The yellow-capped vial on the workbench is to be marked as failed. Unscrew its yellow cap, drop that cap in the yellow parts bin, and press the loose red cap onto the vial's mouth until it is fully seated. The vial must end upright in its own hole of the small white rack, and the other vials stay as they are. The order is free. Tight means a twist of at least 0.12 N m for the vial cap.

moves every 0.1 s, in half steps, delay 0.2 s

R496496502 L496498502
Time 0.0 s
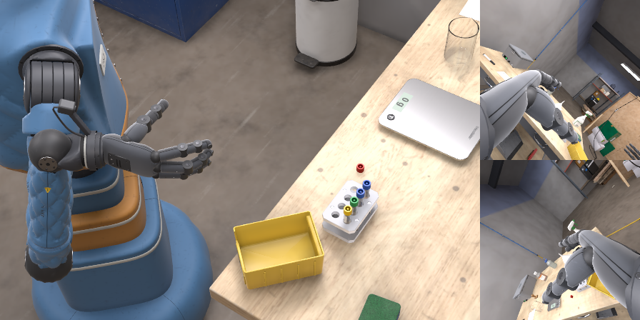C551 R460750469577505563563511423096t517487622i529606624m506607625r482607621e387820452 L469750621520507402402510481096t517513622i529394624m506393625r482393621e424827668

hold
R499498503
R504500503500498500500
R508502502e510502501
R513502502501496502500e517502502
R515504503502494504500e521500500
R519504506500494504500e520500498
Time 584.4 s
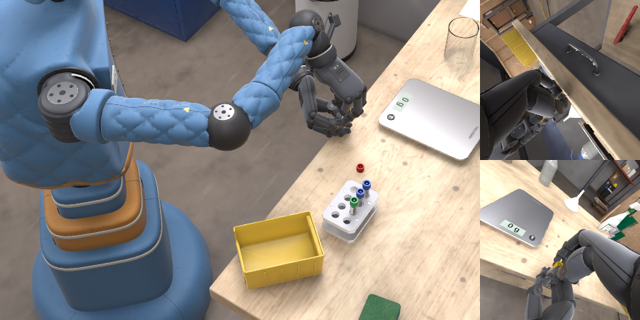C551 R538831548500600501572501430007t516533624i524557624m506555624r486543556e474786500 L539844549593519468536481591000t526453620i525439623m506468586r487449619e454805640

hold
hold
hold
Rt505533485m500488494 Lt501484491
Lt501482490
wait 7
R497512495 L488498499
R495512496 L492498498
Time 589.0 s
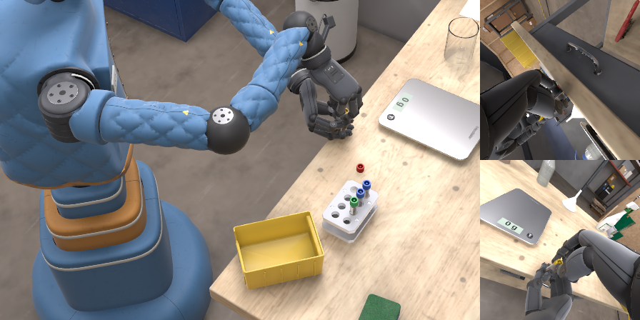C551 R536831547502600500571499430005t518538623i525562625m506557625r486543556e474786498 L539845547593514466536480591000t525453620i525440623m506467582r487451617e453809638

R500498500t500527488m500486493 L501492502497498495500
R500498500 L501492502497500495500
R500498500 L501494502500500496500
R500498500 L498494501498500496500
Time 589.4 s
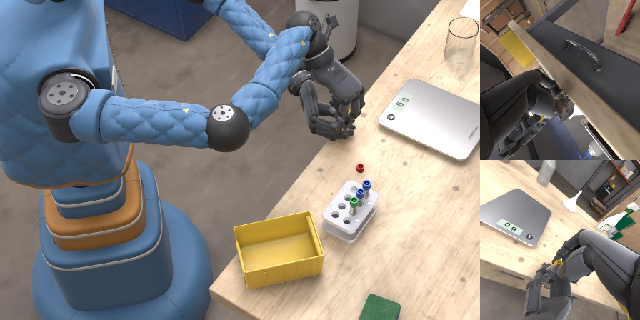C551 R537830546501600500571499430006t517537623i525561625m506556625r486543556e474785499 L540844546594510467535479592000t525453620i525440623m506467582r487451618e452812637

hold
Rt503529487i499481492
L496496502500500500500
hold
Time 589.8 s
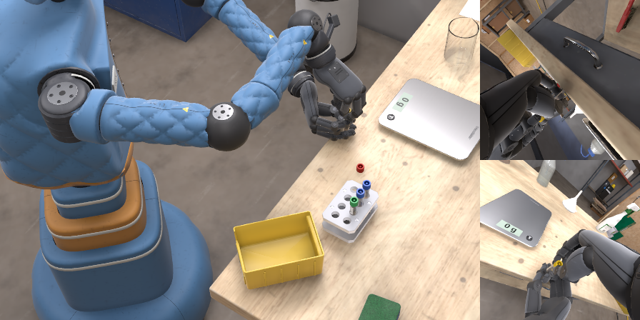C551 R538830546501600500571499430006t516536623i525560624m506556625r486543556e474785499 L541844546594507467534479592000t526452620i525440623m506467582r487451618e452813637

hold
Rt501515495i499490497m500493497
Rt500501500i500499500m500499500
Rt500499500i500501500m500501500
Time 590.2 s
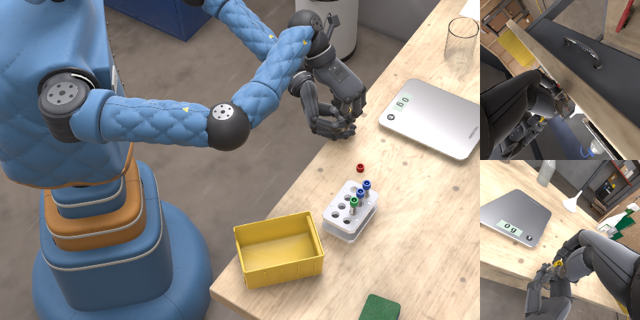C551 R538830546501600500571499430006t516536623i525560624m506556625r486543556e474785499 L541844546594507467534479592000t526452620i525440623m506467582r487451618e452813637

Rt500499500i500502500m500501500
Rt499499499m500502499
Rt499499500i500502500m500503500
Rt500492500i501508500m500511500r500498504 L496496502
